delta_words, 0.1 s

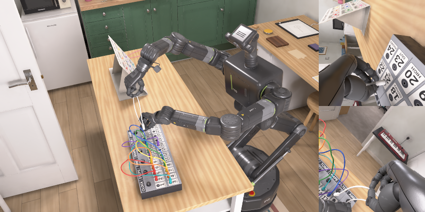R -171 891 1179, 0 100 0, -88 0 -48, 0, tips 17 39 108, 19 51 108, 6 45 62, -10 43 56, -22 42 51. L -159 1127 1195, -60 79 -13, 23 1 -97, 0, tips 12 -41 124, 25 -57 125, 5 -48 123, -10 -43 56, -22 -42 51. Base. Camera 1213, -4 63 78, 100 6 0

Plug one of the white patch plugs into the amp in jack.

R left 1 open 1t504523484i505480484m500499500r500500500l501500500 L down 5 near 2 tipnear 1 tipright 1t505483493i498510496m500505497r499500500l501501501 B500500500
